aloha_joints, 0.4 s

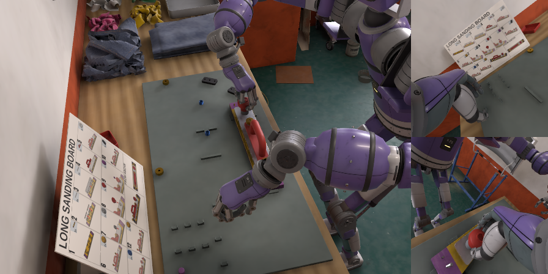R joints 125 50 -109 104 127 -61 -74, 427 -121 89, 0 -1 -100, -40 92 -1, 40, tips 14 19 124, 24 74 125, 6 74 125, -10 41 63. L joints 135 70 -107 99 75 -55 35, 573 350 160, 0 0 -100, -100 1 0, 38, tips 15 -20 124, 24 -73 125, 6 -73 125, -10 -40 66. Torso joints 397. Base. Camera 695 856 915, -9 -71 -70, -98 19 -7
[2.357, 1.224, -1.876, 1.735, 1.306, -0.960, 0.610, 0.40, 0.015, -0.020, 0.124, 0.024, -0.073, 0.125, 0.006, -0.073, 0.125, -0.010, -0.040, 0.066, 2.188, 0.879, -1.896, 1.821, 2.219, -1.070, -1.293, 0.42, 0.014, 0.019, 0.124, 0.024, 0.074, 0.125, 0.006, 0.074, 0.125, -0.010, 0.041, 0.063, 0.397, 0.000, 0.000, 0.000]

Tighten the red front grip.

[2.354, 1.221, -1.878, 1.733, 1.303, -0.957, 0.612, 0.40, 0.015, -0.020, 0.124, 0.024, -0.073, 0.125, 0.006, -0.073, 0.125, -0.010, -0.040, 0.066, 2.343, 1.035, -2.092, 2.117, 1.754, -0.633, -0.347, 0.26, 0.017, 0.035, 0.121, 0.023, 0.064, 0.123, 0.006, 0.065, 0.122, -0.010, 0.041, 0.059, 0.398, 0.000, 0.000, 0.000]
